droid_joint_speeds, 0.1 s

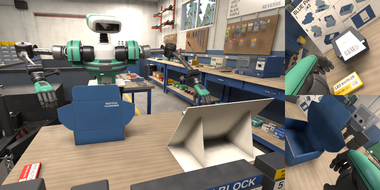R joints 33 97 -45 127 86 -28 0, 426 -279 967, 13 9 -99, 83 54 16, 39, tips 15 20 124, 21 74 125, 4 74 125, -13 74 122, -28 77 109. L joints 39 98 -61 93 91 -27 8, 431 566 899, 0 0 -100, -99 -15 0, 68, tips 15 -5 124, 21 -88 125, 4 -89 125, -12 -88 121, -27 -90 109. Torso joints 293. Base. Camera 1259 -1 1252, -93 22 -29, 23 97 0

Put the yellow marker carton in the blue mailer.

[0.00, 0.02, -0.01, 0.01, 0.02, 0.02, -0.01, 0.59, 0.000, 0.000, 0.000, 0.000, 0.000, 0.000, 0.000, 0.000, 0.000, 0.000, 0.000, 0.000, 0.000, 0.000, 0.000, -0.13, -0.25, -0.11, -0.20, -0.19, 0.24, 0.09, 0.38, 0.001, -0.023, 0.000, 0.000, 0.011, 0.000, 0.000, 0.020, 0.000, 0.000, 0.018, 0.000, 0.002, 0.016, -0.001, 0.000, 0.000, 0.000, 0.00]
